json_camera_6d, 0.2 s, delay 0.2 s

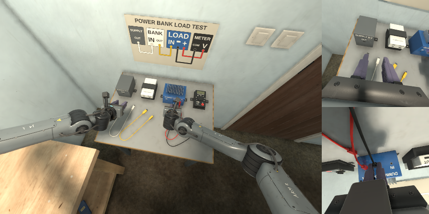R 75 -2 844, 13 -34 93, -98 -16 8, 10. L -220 -19 757, 14 -36 92, 98 17 -9, 36. Base. Head 0 62. Camera 809, 0 -47 -88
{"right": {"position": [0.075, -0.002, 0.844], "rotation": [-0.117, 0.928, 0.353, -0.984, -0.156, 0.084], "gripper": 0.010}, "left": {"position": [-0.220, -0.019, 0.757], "rotation": [0.124, -0.917, -0.378, 0.982, 0.169, -0.087], "gripper": 0.036}, "base": [0.000, 0.000, 0.000], "head": [0.002, 1.084]}

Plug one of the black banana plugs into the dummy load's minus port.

{"right": {"position": [0.077, -0.005, 0.853], "rotation": [-0.118, 0.928, 0.353, -0.984, -0.157, 0.084], "gripper": 0.000}, "left": {"position": [-0.220, -0.019, 0.757], "rotation": [0.124, -0.917, -0.378, 0.982, 0.169, -0.087], "gripper": 0.036}, "base": [0.000, 0.000, 0.000], "head": [0.001, 1.084]}
